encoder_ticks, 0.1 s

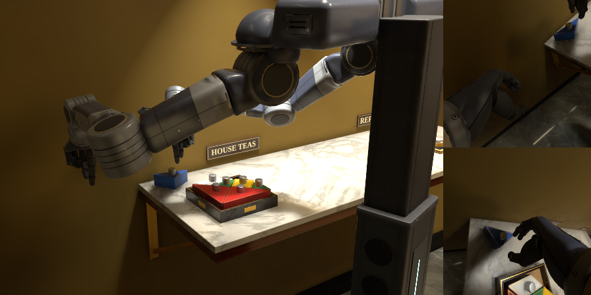R joints -9 58 -51 49 4 -94 91, 615 -37 116, 0 0 -100, 67 -74 0, 37, tips 15 21 125, 24 73 125, 6 73 125, -10 40 66, -21 39 59. L joints 63 71 -88 79 78 -51 -11, 578 308 160, 1 -1 -100, -91 41 -1, 37, tips 15 -20 124, 24 -73 125, 6 -72 125, -10 -41 66, -22 -39 59. Torso joints 696. Base. Camera -447 920 615, 64 -70 -31, -74 -67 -1
1942,2703,1464,2607,2095,973,3084,37,15,21,125,24,73,125,6,73,125,-10,40,66,-21,39,59,2761,2859,1047,2946,2935,1467,1928,37,15,-20,124,24,-73,125,6,-72,125,-10,-41,66,-22,-39,59,696,0,0,2048

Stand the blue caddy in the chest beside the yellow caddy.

1880,2759,1494,2423,2101,1044,3125,37,15,21,125,24,73,125,6,73,125,-10,40,65,-21,39,59,2761,2859,1047,2947,2935,1467,1929,38,15,-19,124,24,-73,126,6,-72,125,-10,-41,66,-22,-39,59,696,0,0,2048
